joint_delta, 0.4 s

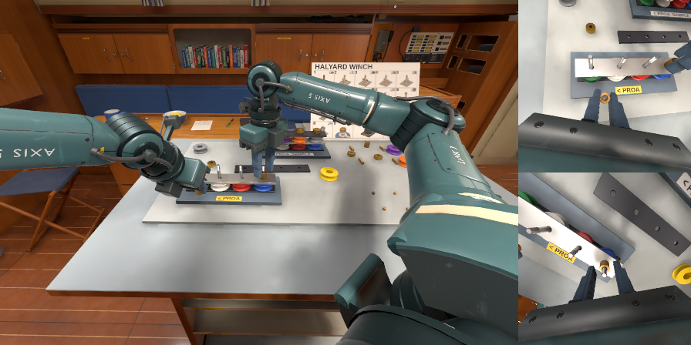R joints 101 68 -87 102 -83 102 29, 434 -354 82, 0 0 -100, 12 -99 0, 32. L joints 121 -9 -119 80 -68 34 27, 484 -200 72, 33 -49 -81, -83 -55 -1, 16. Torso joints 251. Base. Head -40 33. Camera 97 -57 368, 64 -54 -55, -64 -77 0

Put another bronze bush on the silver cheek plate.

R579521502446493578484506 L402464634233592681174484 T501 B500500500
